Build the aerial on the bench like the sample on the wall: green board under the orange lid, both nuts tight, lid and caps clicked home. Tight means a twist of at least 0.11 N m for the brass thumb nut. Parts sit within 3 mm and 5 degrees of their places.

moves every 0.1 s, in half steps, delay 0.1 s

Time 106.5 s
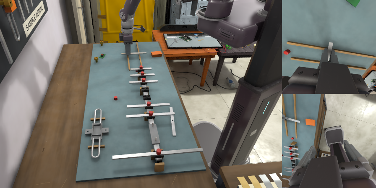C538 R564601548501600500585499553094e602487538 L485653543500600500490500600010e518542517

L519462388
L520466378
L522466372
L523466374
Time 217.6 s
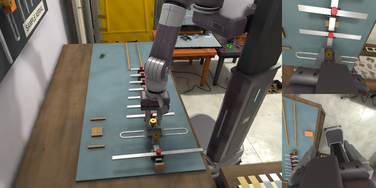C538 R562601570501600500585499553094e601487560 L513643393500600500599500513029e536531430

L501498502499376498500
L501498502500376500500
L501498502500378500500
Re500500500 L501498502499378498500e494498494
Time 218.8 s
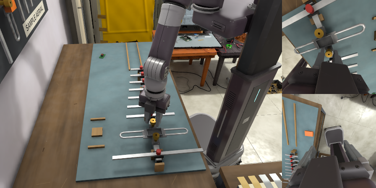C538 R562601570501600500585499553094e601487560 L513642393500600500406500535029e535531430

L501498502499376498500
L501498502497378499500
L501498502497378499500
L501498502500378500500
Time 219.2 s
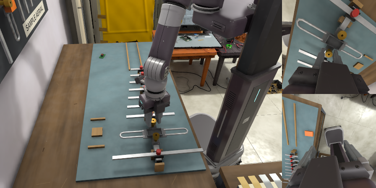C538 R562601570501600500585499553094e601487560 L513643393500600500414500449029e535531430

L501498502500378500500
L501498502500378500500
L501496502497378499500
L503496501497384499500
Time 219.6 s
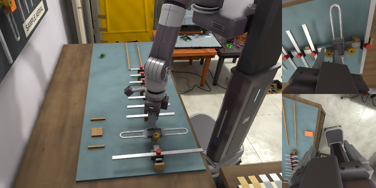C538 R562601570501600500585499553094e601487560 L513643393500600501485501401029e536531430

L501498502500426500500
L501498502500472500500
hold
hold
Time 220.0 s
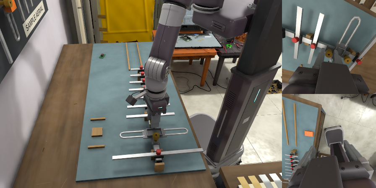C538 R562601570501600500585499553094e601487560 L513642393500600500528500404029e536531430

L501498502500546500471
L501498502501592502500
L501498502501616502500
L501498502501618502500
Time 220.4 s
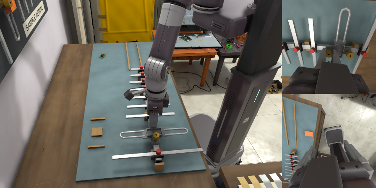C538 R562601570501600500585499553094e601487560 L513642393500600500487500401021e536531430

L501498502500616500500
L501498502500616500500
L501498502501616502500
L501498502503616501500
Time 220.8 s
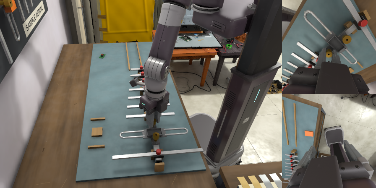C538 R562601570501600500585499553094e601487560 L513642393500600500418500443021e536531430

L503498501502616499500
L503498501500616500500
L504498503501616502500
L503498501500614500500
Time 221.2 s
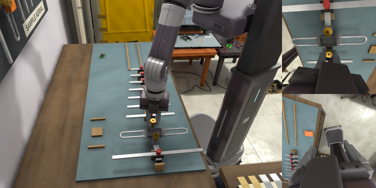C538 R562601571501600500585499553094e601487560 L513642393500600500403500524021e536531430

L501498502500592500500
L501498502500568500500
L501498502500558500500
L501498502500554500500
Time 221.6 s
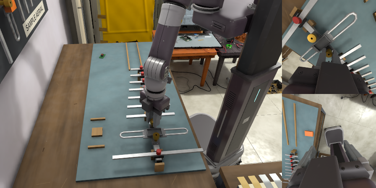C538 R562601570501600500585499553094e601487560 L513642393500600500434500575021e535531430

L501498502500554500500
L503498501501554502500
L503498501501556502500
L503498501500554500500
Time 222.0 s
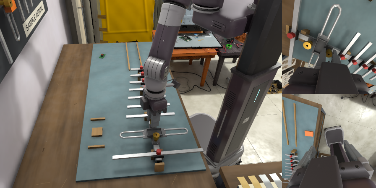C538 R562601571501600500585499553094e601487560 L513642393500600500469500595021e535531430

L501498502502554499500
L501498502502552499500
L501498502500540500500
L503498501500528500500
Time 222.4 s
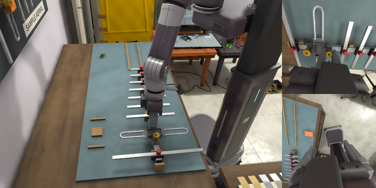C538 R562601570501600500585499553094e601487560 L513643393501600500506500600021e535531430

L501498502500490500500
hold
hold
hold
